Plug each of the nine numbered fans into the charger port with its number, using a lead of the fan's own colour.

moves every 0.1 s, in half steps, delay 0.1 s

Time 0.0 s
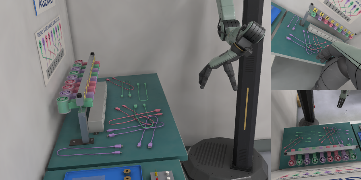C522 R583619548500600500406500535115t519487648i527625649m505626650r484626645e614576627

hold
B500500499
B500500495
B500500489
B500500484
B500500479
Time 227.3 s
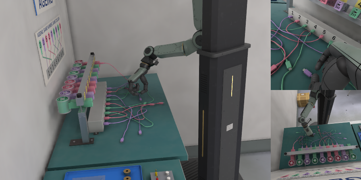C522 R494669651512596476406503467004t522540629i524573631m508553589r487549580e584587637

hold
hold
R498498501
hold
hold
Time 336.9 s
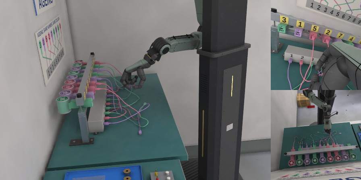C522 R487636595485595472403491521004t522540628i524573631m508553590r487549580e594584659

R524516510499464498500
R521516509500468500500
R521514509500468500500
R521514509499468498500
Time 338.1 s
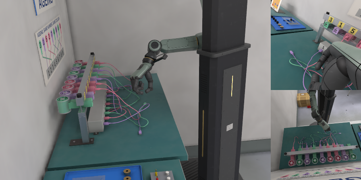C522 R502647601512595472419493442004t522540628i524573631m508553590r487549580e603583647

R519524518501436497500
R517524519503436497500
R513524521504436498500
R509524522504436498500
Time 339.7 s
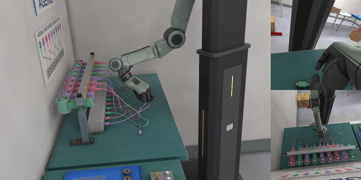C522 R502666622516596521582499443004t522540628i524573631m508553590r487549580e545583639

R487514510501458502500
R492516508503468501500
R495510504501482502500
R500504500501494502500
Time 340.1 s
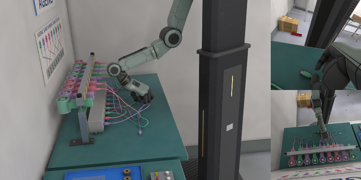C522 R500669624509596525595500468004t522540628i524573631m508553590r487549580e540581635

hold
R500500500500500500500
hold
R500500500
R501510502
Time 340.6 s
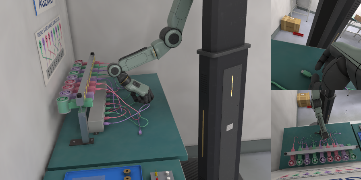C522 R499669624508596525595500469004t522540628i524573631m508553590r487549580e540581635

R502524504
R501526502
R498522501
R498516501
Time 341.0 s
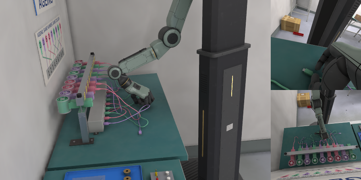C522 R500673624508596526595500469004t522540628i524573631m508553590r487549580e538581634

R500512500
R500506500
hold
Rt499500501
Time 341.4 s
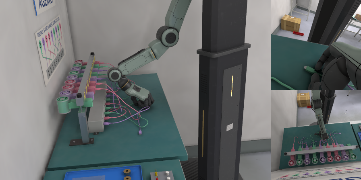C522 R499675624508596526595500469003t523540628i524573630m508553590r487549580e536580634

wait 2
Rt499499501
R501504497
Rt499499502
Rt498499502i500501501
hold
R501504497
Ri500500501
Rt498503500i500496500
Rt499504500i500495500
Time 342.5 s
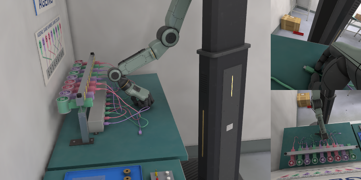C522 R499675624508596525595500469003t523541628i524572631m508553590r487549580e536580634

Ri500495500
Rt500503500i501495500
Rt500498501i500499500
Rt500502499i501496498m500500499r500500499
Rt500506497i501493496m500499496r500500496
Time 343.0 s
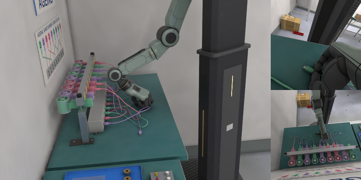C522 R499675624508596525595500469000t523543628i525568631m508553590r487549580e536580634

Rt500508497i501492496
R498498501m500500496r500500496
R500492500m500500496r500500497
R500486500t501504498i501495498m500500496r500500497
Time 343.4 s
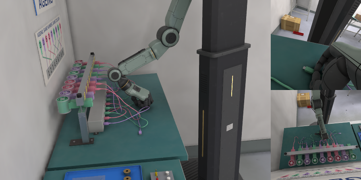C522 R499675624508596525595500469000t523546627i525565629m508552585r487549575e536580634

R500482500t500502499i500497499m500500496r500500497
R501480502m500500496r500501497
R503480501m500500496r500501497
R500486500t500502499m500501497
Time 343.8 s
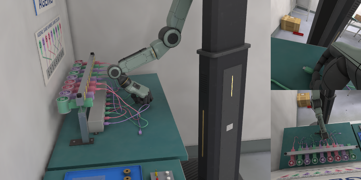C522 R499671624508596525595500469000t523546628i525565630m508552580r487549571e539581634

Rr500501498
R500500500
hold
hold
R505498513499506507500
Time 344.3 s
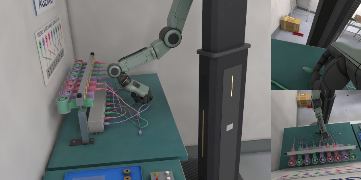C522 R499670624508596525595500469000t523546628i525565630m508553578r487551569e540581635

R512494529495516515500
R518490542493530518500t500503499
R518486547494540518500t501504498i501496498m500501499
R513486547496548510500t501505498i501495498r499501499
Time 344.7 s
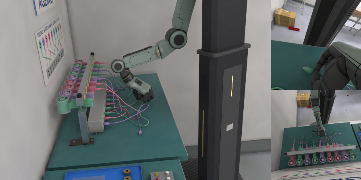C522 R501668629502598522590507458000t523546628i525565630m508553578r487551569e550585640

R508486540494554502500
R503486533494558496500t500506497i501494497m500500499
R502484530492560490500t500507497i501493496r500500499
R503484527491560489500
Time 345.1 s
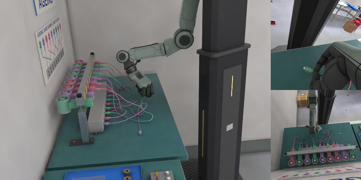C522 R503665638507599515566507425000t523546628i525564630m508554577r486552568e558586644

R505484526490560491500t501508497
R505484522488562492500
R503484518488562492500
R503484512491562493500
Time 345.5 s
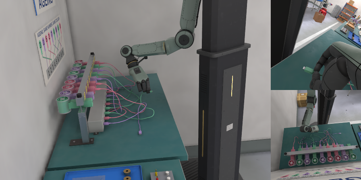C522 R504661643518598500524496403000t523546628i525565631m508554576r486551567e561587647

R504482505494560496500
R504478490501560497500
R501474471509558496500
R497472451517550493500
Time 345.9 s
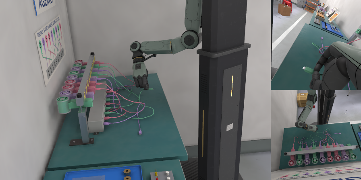C522 R505657643519597487478491403000t523546628i525565631m508554576r486551567e572588645

R490472435519542490500
R487472427519538490500
R483472423513538490500
R482474421508540492500
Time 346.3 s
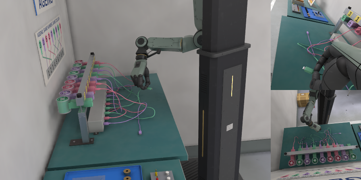C522 R504651630523597493446507416000t523546628i525565631m508554576r486551567e585587640

R483476423501544497500
R484476426494548502500
R487478434490550507500
R487482443489548509500
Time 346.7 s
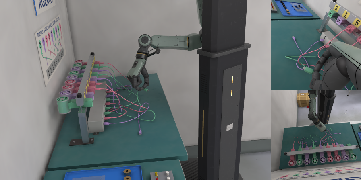C522 R500645614524596488421512439000t523546628i525565631m508554576r486551567e593586644

R487486449489544509500
R490488455490540508500
R491492463492536508500
R490492465493534509500
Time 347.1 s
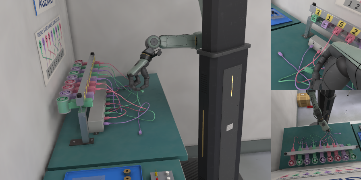C522 R497642602512596474405504469000t523546628i525565631m508554576r486551567e601584650

R490492467494532507500
R490492467493532505500
R489494468493532505500
R489494470495530504500
